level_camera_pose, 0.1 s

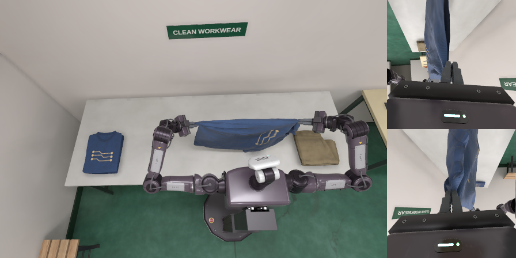R 564 1043 541, -72 59 35, -27 23 -93, 3. L -35 1041 534, 71 59 37, -29 -23 93, 3. Base. Camera 1554, -4 90 44, 100 4 0
R641761385428559535473523407003 L491760384571559537471477593003 B500500500

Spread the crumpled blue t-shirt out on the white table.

R641757385426557537471523407000 L491756384573557538469478593001
